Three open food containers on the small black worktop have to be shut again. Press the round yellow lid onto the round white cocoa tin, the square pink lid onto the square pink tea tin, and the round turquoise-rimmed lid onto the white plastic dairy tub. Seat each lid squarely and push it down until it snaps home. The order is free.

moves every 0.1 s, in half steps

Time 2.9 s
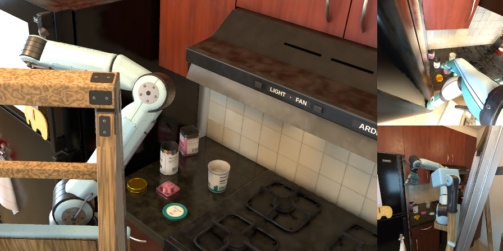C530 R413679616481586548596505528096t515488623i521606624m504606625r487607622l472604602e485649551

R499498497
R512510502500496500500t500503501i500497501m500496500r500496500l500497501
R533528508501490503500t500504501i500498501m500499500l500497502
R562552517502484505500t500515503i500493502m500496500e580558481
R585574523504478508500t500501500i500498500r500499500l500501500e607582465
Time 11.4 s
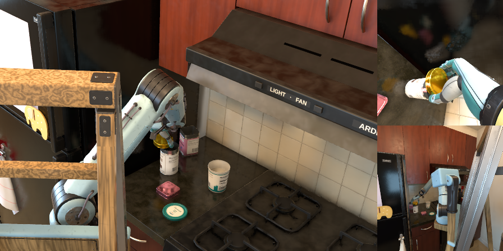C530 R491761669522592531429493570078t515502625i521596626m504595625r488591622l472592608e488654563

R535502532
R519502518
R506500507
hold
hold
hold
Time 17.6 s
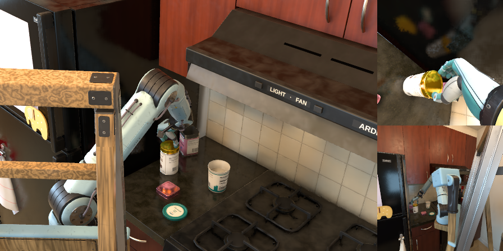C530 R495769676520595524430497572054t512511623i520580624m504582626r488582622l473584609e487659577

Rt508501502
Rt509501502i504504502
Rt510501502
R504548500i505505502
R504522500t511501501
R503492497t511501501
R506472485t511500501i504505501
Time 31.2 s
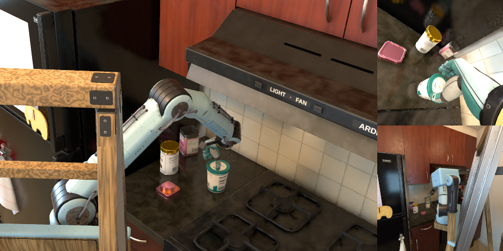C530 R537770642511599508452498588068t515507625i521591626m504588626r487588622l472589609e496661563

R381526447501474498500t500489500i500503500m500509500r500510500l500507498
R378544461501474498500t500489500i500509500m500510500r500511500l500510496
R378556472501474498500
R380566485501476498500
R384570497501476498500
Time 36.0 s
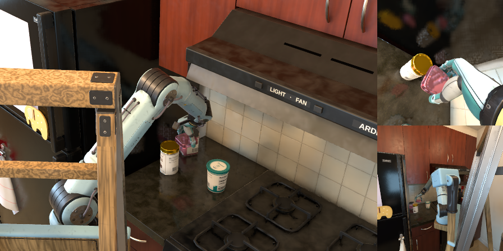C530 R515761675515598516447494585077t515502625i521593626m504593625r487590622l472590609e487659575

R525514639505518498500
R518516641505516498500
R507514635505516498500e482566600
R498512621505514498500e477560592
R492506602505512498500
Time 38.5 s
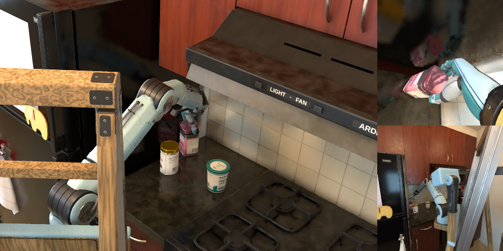C530 R518769713518597518461490592077t515502625i521593626m504593625r487590622l472590609e484680603

R499520497
R501512503
R504506508t498518500r501497500
R503502510495498502500
R502500507488498504500
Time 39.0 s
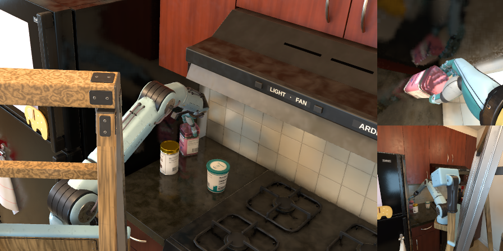C530 R518773714517597517461491592077t514501625i521593626m504593625r488590622l472590609e485683605

R500502506483500506500
R499506504483500506500
R498512499485500505500
R497518497t501519500
R497514497
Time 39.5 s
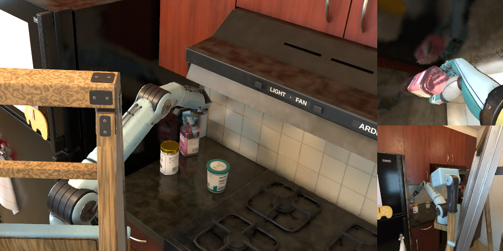C530 R518775715513599507461499592077t514501625i521592626m504593625r488590622l472590609e482688610

hold
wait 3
Rt501514500i499492500m500495500r500498500
R497496497t500505500i500497500m500498500r500499500
Rt500500501i500501500m500501500r500501500
R499490497t500500501l500501500
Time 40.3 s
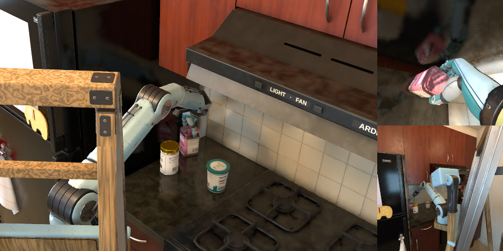C530 R518776715513599506461499592079t514500625i521593625m504594625r488591622l472590609e482688611

R499468497t500500501i500501500m500501500r500501500l500502499
R499446497t501500500i500501500m500501500r500501500
R494446498503500499500t500500499m500501500r500501500
R491464501504500500500t501496499i500498500m500498500r500498500l499500500
Ri500494500m500494500r500495500l499497500
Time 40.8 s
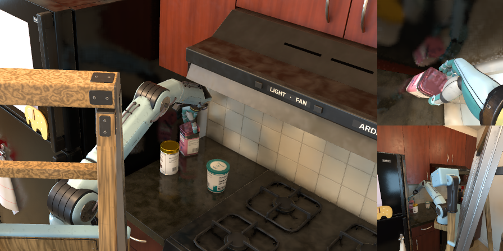C530 R518769715513599508461498592082t514497624i521594625m504594625r488591622l473588610e481685609

R496496500i500491500m500491500r500491500
R498500499i500490500m500490500r500490500l500499499
Ri500495500m500490500r500495500l500502499
R499502497t500510501i500498500m500499500r500499500l499501498
Rt500502500i500499500m500499500r500499500l499506498
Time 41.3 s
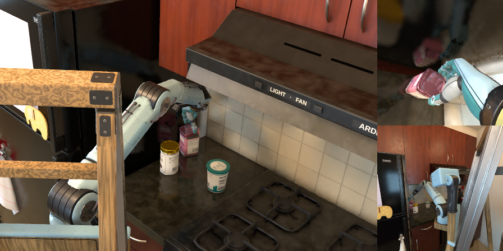C530 R518770715513599508461498592069t515499625i521584625m504583625r488582622l473583610e481685609

R497500497t500503500i500495500m500498500l499503498
R496500499t500503499m500496500l500498499
R497502497t500508500r500499500
Rt500510500l500497500
R499504497t500511500
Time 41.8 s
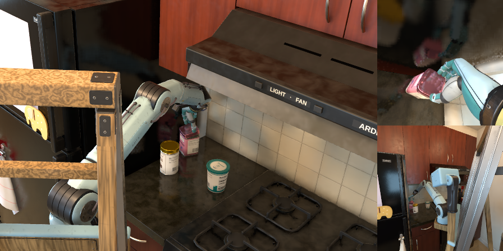C530 R517770715513599508461497592059t515506625i521579625m504580625r488580622l473582609e481685609

Rt500506500i500497500m500497500
R499510497t501512499i500492499m500495499r500493500l500493500
R499516497t501520498i500488498m500492499
R499516497
Rt501515499i500497500m500496500
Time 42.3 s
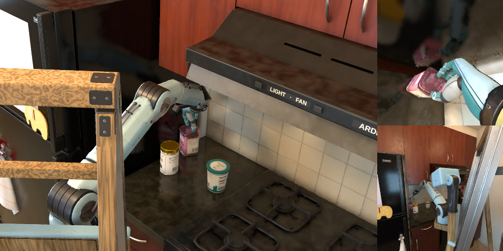C530 R518770714514599508461498592045t515512624i521568624m504576624r488574622l472575609e481685609

R496516500t500507500i500503501m500499501
Rt500503500i500506501m500501501
Rt501500500i500506501m500502501
Rt501499500m500503501
R498512499t501497500i500504500m500504501
R501506498t501496500
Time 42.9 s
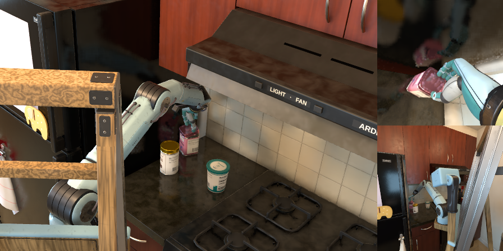C530 R518770715514599508461498592046t515512624i521572625m504574624r488573622l472575609e481685609

R503504497i500505501
R507500498t501496501
R509500499t500501500i500503500r500507500l500507500
R508500501m500503501
R506500500t499500500
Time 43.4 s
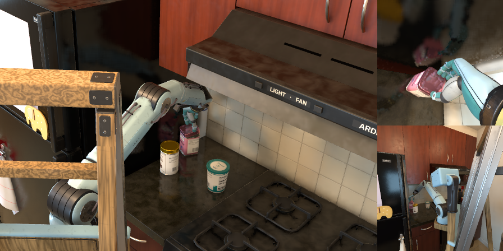C530 R519770715514599508461498592050t515512624i521578625m504577624r488578622l472581609e482686609

hold
R501498498
hold
R499496497t500501500
Rt500502500i500499500
R497496497
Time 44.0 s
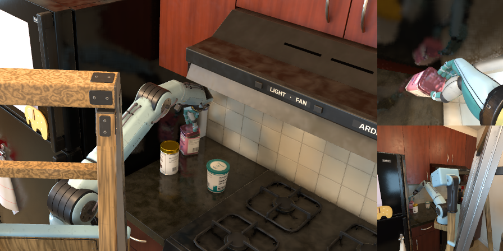C530 R519770715513599508461498592051t515512624i521578625m504578625r488580622l472582609e482686609

hold
Ri500501500
hold
R498496499
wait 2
R494500500
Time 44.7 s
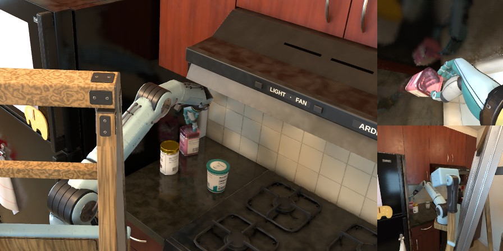C530 R519769715513599508461498592050t515514624i521579625m504579625r488580622l472582609e482686609

R489504500
R489508500
R491510501
R494512500
R496512499
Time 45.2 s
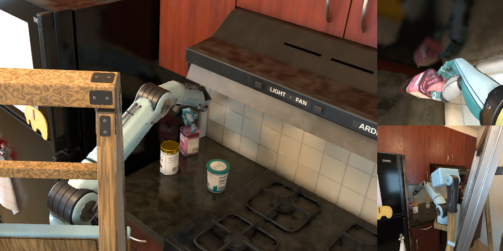C530 R518771716513599508461498592051t515513624i521579625m504579625r488580622l472582609e482686610

Rt500501500
R499510497
Rt500502500
Ri501501500
Rt501502500i501501501
hold
R499516497t501502501
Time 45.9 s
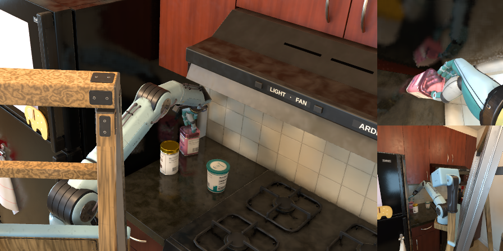C530 R518771716514599508461498592050t514514624i521579625m504579625r488580622l472582609e481686610

R499530497
R499542497
R499552497t502503500
R499560497i500502500
R500566496
